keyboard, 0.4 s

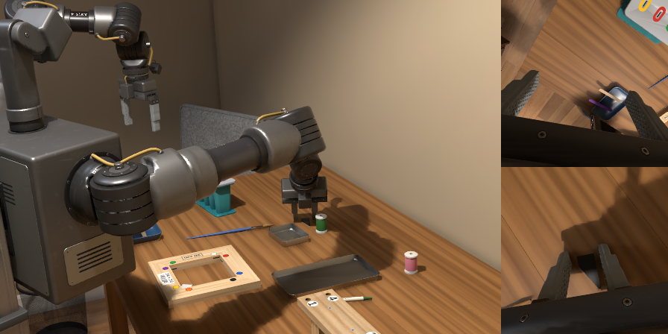R 94 715 1726, 2 88 48, 100 0 -3, 36. L -321 486 1873, 0 100 0, 71 0 -70, 110. Base. Camera 730, -2 32 95, 100 6 0

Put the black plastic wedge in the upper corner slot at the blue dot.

R> f1 x36
